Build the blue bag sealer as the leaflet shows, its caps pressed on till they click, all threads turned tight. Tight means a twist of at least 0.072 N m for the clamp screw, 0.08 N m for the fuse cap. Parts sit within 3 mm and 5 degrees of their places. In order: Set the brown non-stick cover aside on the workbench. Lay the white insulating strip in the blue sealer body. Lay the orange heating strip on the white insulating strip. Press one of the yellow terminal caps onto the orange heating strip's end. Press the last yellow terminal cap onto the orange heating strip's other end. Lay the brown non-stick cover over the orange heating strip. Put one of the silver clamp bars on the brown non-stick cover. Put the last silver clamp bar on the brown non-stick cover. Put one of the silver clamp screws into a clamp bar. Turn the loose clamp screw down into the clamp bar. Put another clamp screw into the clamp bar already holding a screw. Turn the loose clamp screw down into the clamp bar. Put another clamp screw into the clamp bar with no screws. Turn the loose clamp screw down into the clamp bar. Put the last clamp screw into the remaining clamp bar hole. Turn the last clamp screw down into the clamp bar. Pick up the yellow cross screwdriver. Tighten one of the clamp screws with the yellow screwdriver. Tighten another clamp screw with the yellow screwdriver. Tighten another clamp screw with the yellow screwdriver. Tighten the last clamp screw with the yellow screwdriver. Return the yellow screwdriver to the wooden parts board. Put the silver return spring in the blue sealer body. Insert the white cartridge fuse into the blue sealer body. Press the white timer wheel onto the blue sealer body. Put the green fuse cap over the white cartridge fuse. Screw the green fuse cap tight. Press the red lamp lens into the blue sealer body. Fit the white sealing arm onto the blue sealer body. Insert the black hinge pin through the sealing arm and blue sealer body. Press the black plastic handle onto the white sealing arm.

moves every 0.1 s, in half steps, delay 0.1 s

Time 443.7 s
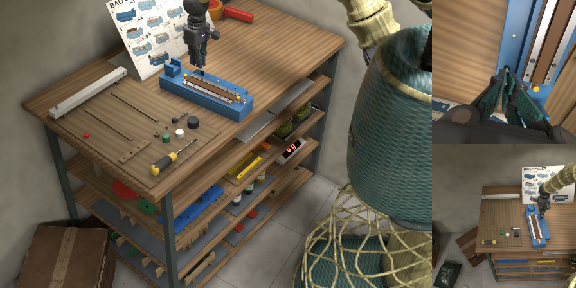C544 R484793659500600500438500421005e555640636

R504494501
R502498500
R500504500
R500506500
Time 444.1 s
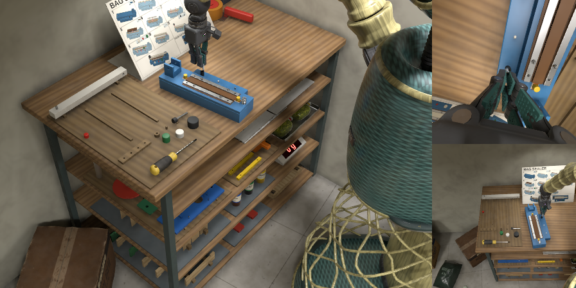C544 R485793660500600500438500421005e555640636

R500504498
hold
R500504498
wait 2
R500500498
R499498496
R497496495
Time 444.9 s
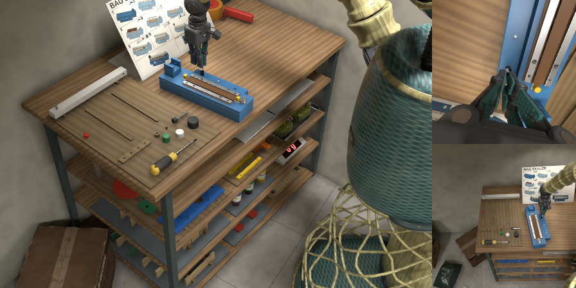C544 R485793660500600500438500421005e555640636

R497494495
R499498498
R500504498
R500506498
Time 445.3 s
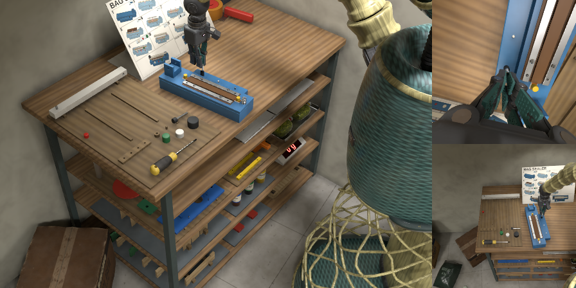C544 R484793659500600500438500421005e555640635

R500504500
hold
hold
R501500502
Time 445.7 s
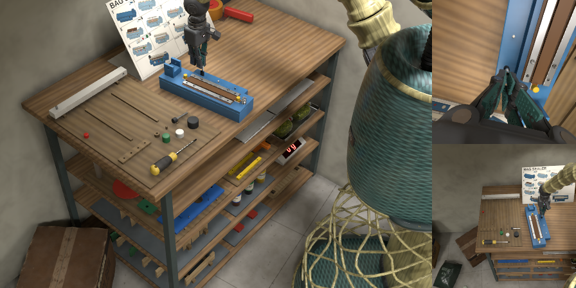C544 R484793659500600500438500421005e555640636

R501498504
R501496504
R501494502
R502498500
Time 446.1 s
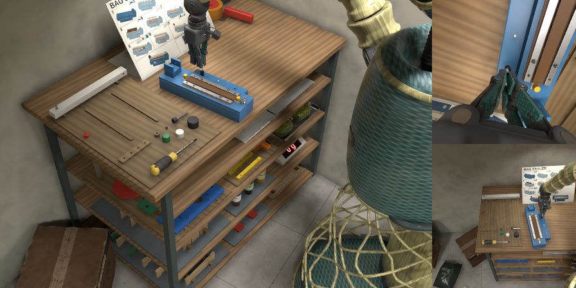C544 R485793660500600500438500421005e555640636

R500504500
R500506500
R500504500
hold
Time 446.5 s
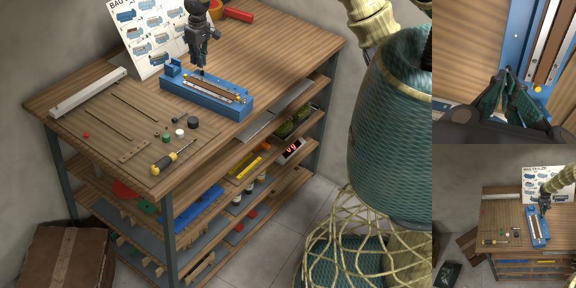C544 R485793660500600500438500421005e555640636

hold
R499500498
R499498498
R497496497
R497494497
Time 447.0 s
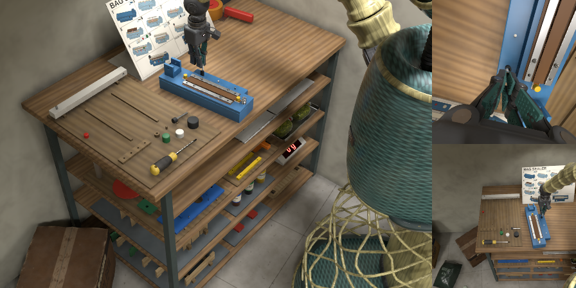C544 R484793660500600500438500421005e555640636

R499498498
R500504498
R500506498
R500504500
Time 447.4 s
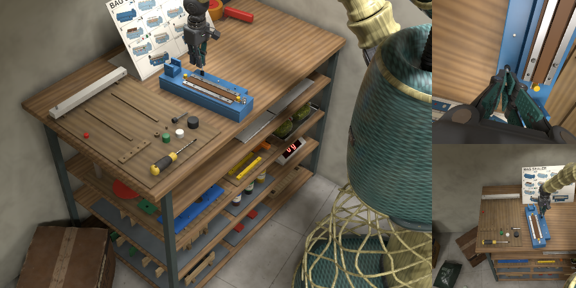C544 R484793659500600500438500421005e555641636

hold
hold
hold
hold
R500502500
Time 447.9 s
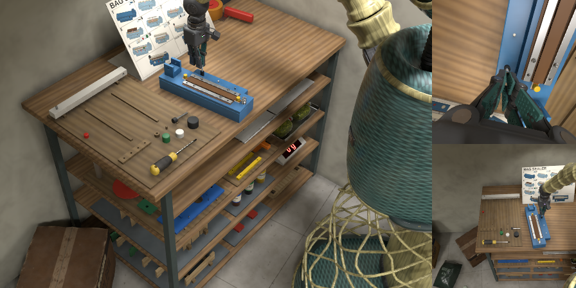C544 R484794659500600500438500422005e554641636

R500506500
R500512500
R500514500
R500512500
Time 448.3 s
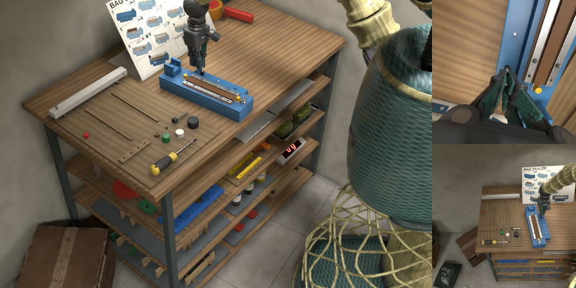C544 R484796659500600500438500421005e553642636

R500508500
R502504499
hold
R500500500
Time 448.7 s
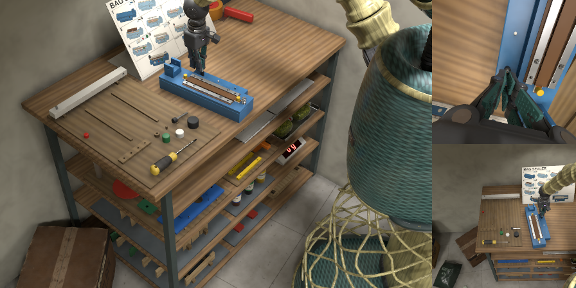C544 R484797659500600500438500421005e552643637

R500500500
R500500500500500500508
hold
hold
hold
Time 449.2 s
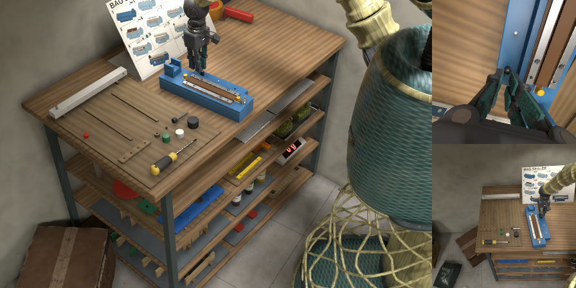C544 R484797660500600500438500422014e552643637

hold
hold
hold
R500486498
